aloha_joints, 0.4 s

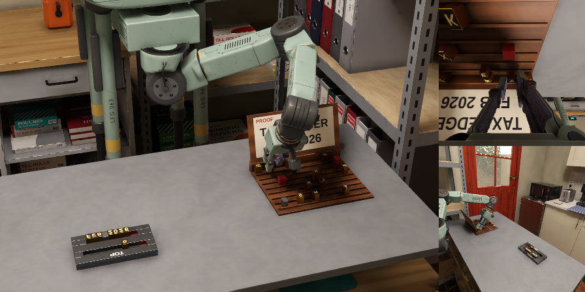R joints -73 111 93 102 55 113 -27, 558 182 49, -55 3 -84, -5 -100 0, 18. Torso joints 597. Base. Camera 1943 -467 998, -81 29 -51, 34 94 0
[-1.274, 1.945, 1.617, 1.781, 0.963, 1.977, -0.463, 0.15, 0.597, 0.000, 0.000, 0.000]

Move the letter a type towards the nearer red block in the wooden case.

[-1.272, 1.932, 1.631, 1.789, 0.977, 1.963, -0.466, 0.15, 0.597, 0.000, 0.000, 0.000]
